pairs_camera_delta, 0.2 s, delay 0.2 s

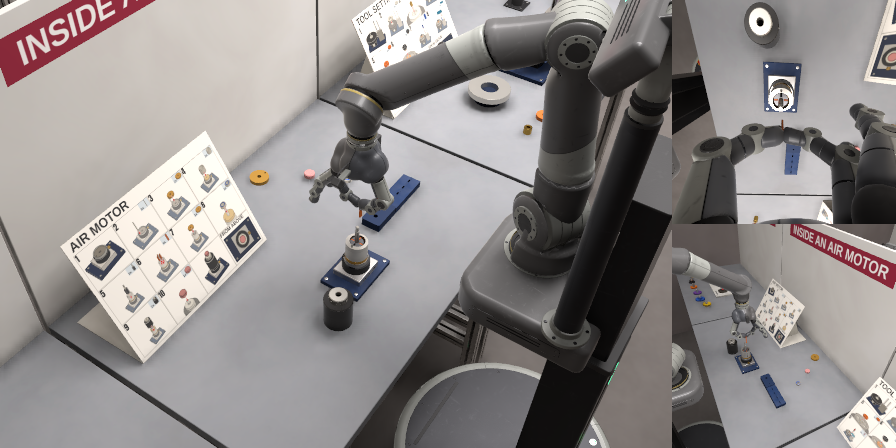R 49 -39 1598, -1 69 73, -82 -42 38, 0, tips 0 -12 158, 30 94 176, 0 7 160, -30 95 176. Base. Camera 1311, 1 -70 -71

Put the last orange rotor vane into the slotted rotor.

position x=-14 y=+46 z=+10 rotation rx=-0.2 ry=+0.2 rz=+0.3 thumb thumb_x=+0 thumb_y=+4 thumb_z=-2 index index_x=+0 index_y=+0 index_z=+0 middle middle_x=+0 middle_y=-6 middle_z=-3 ring ring_x=+0 ring_y=+0 ring_z=+0 | base forward=+0 left=+0 turn_left=+0.0
